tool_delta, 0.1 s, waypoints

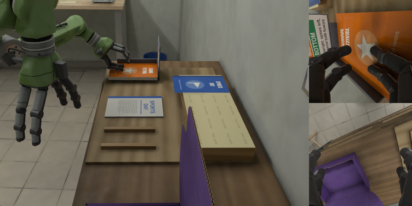R -214 378 579, 0 100 0, 34 0 94, 126, tips 18 -74 147, 18 74 147, -18 74 147, -18 -74 147. L -125 572 1325, 76 65 1, -65 76 -1, 30, tips 19 23 147, 18 -23 147, -18 -23 147, -18 21 146. Base. Camera 644, 1 50 86, 100 -2 0

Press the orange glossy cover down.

R501499500500500500500 L502470545500499500501t500499500i500500500m500500500r500502500 B500500500
